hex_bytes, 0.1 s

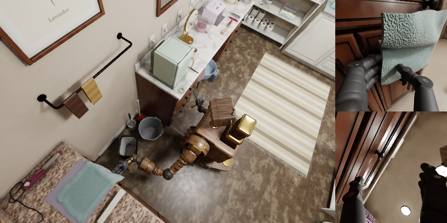R 450 1448 863, -41 -90 17, 29 -31 -91, 126, tips 0 -75 145, 23 74 147, 0 74 147, -23 74 147. L -293 1483 123, -62 -50 -61, 18 -84 51, 26, tips 0 21 143, 23 -22 146, 0 -23 146, -23 -23 146. Camera 2105, 9 90 42, 99 -10 0

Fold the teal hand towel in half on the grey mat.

8008008008008008000008008008008008008008008008008008008007FD7F77FA800800800D4D8007F080080081480080081C809800814800
